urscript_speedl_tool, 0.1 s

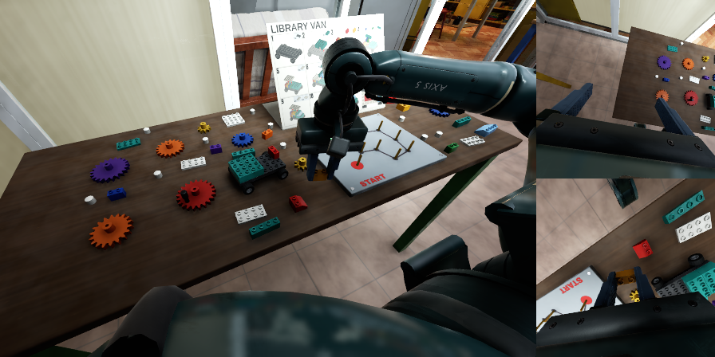R 109 316 322, 0 100 1, -100 0 -9, 30. L -505 58 65, -24 83 51, 91 1 41, 110. Base. Head -24 46. Camera 398, 0 72 70, 100 0 0

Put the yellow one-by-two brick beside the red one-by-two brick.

speedl(in_tool([-0.062, 0.067, -0.027, 0.01, 0.01, 0.73]), a=5) # right
rq_move(210) # right
speedl(in_tool([0.000, 0.000, 0.000, 0.00, 0.00, 0.00]), a=5) # left
rq_move(0) # left
set_base([0.000, 0.000, 0.00])
set_head([0.00, 0.00])
